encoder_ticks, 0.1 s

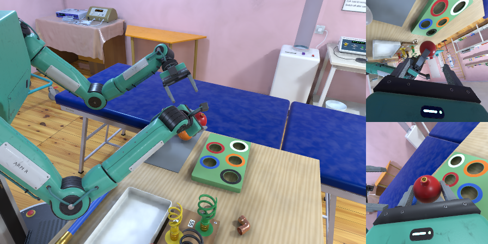R joints 35 13 -21 89 -130 60 8, 753 -74 187, 60 65 -47, 43 -76 -49, 68. L joints 42 -1 -8 85 -125 89 106, 715 20 256, 26 -82 -52, 91 3 41, 90. Torso joints 683. Camera 493 -893 731, 20 82 -54, 98 -21 4
2447,2192,1812,3063,564,2733,2144,68,2526,2036,1959,3018,624,3065,3254,90,683

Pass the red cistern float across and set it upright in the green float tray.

2470,2222,1804,3019,539,2716,2099,58,2542,2053,1987,3051,644,3116,3277,90,683
